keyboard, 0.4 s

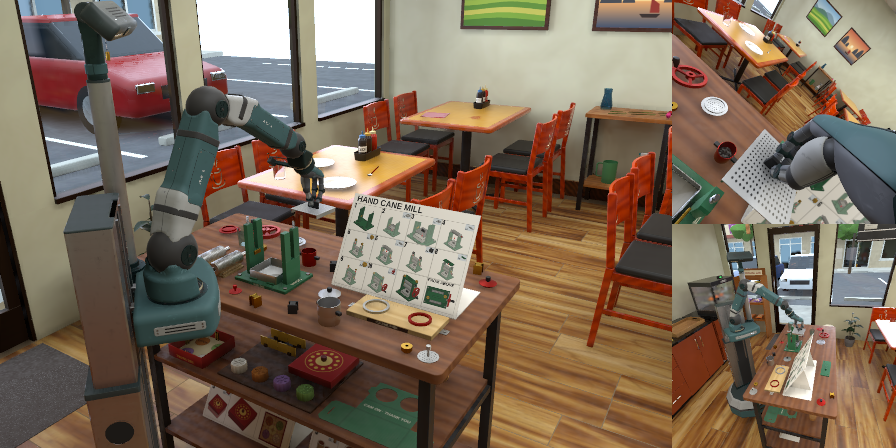R -86 618 1791, -1 100 0, 55 0 83, 1, tips 15 39 124, 23 55 125, 6 55 125. Base. Camera 878, -1 36 93, 100 2 0

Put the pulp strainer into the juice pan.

> x1 B -77 0 0.0
